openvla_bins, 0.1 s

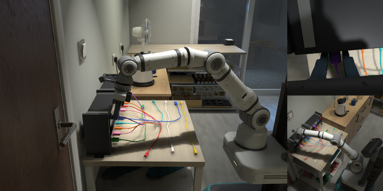R -118 84 1092, -24 91 35, 3 -35 93, 26. Base. Camera 624, -1 -93 -36

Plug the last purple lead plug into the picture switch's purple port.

128 128 128 128 128 128 80 128 128 128
